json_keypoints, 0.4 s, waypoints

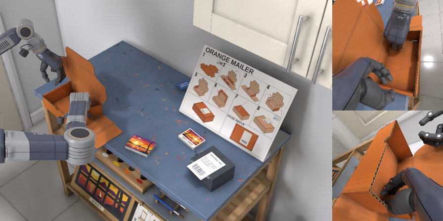R 593 -70 801, 40 -8 -91, 23 97 2, 0, tips 15 38 124, 23 53 125, 6 49 122, -10 43 56, -22 42 51. L 566 104 907, -17 13 -98, -56 81 20, 18, tips 16 -33 122, 23 -66 124, 6 -67 124, -10 -40 64, -21 -39 58. Base. Camera -202 -1172 2039, 56 48 -68, 65 -76 0
{"right": {"points": [545.2, -61.2, 910.3, 591.1, -80.2, 800.6, 595.8, -60.7, 801.0], "thumb": [15.4, 38.1, 124.4], "index": [23.4, 52.5, 125.2], "middle": [6.1, 49.0, 122.4], "ring": [-10.0, 43.1, 56.2], "little": [-21.7, 41.8, 50.7]}, "left": {"points": [586.3, 88.1, 1023.8, 555.9, 119.5, 910.4, 577.1, 88.7, 902.6], "thumb": [15.7, -33.0, 121.9], "index": [23.2, -65.8, 124.3], "middle": [6.4, -66.7, 123.7], "ring": [-10.0, -40.1, 64.1], "little": [-21.4, -38.9, 58.1]}, "base": [0.0, 0.0, 0.000]}

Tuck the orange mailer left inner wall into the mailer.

{"right": {"points": [548.3, -63.3, 896.6, 593.8, -83.9, 787.0, 598.4, -64.5, 787.1], "thumb": [18.2, 63.0, 113.8], "index": [20.5, 40.1, 119.8], "middle": [5.4, 44.0, 119.4], "ring": [-10.1, 43.3, 56.1], "little": [-21.4, 41.8, 50.6]}, "left": {"points": [587.2, 104.7, 1016.4, 568.0, 140.7, 900.4, 584.9, 90.3, 894.3], "thumb": [15.4, -22.6, 124.1], "index": [23.4, -71.4, 124.8], "middle": [6.4, -71.3, 125.1], "ring": [-10.0, -40.3, 66.5], "little": [-21.1, -38.2, 59.4]}, "base": [0.0, -0.1, -0.001]}
